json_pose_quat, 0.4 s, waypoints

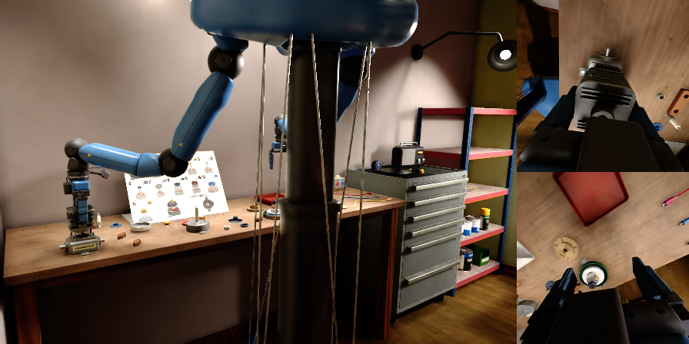R 635 -143 214, 0 0 -100, 0 -100 0, 94. L 210 691 124, 1 1 -100, 93 36 1, 77. Base. Camera -1098 384 464, 96 -23 -15, -23 -97 1
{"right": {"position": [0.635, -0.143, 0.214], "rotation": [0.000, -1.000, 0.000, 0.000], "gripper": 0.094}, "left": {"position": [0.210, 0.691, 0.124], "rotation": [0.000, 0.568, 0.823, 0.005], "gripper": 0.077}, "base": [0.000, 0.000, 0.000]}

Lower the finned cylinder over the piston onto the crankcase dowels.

{"right": {"position": [0.635, -0.141, 0.214]}, "left": {"position": [0.209, 0.689, 0.098], "rotation": [0.000, 0.568, 0.823, 0.002], "gripper": 0.067}}
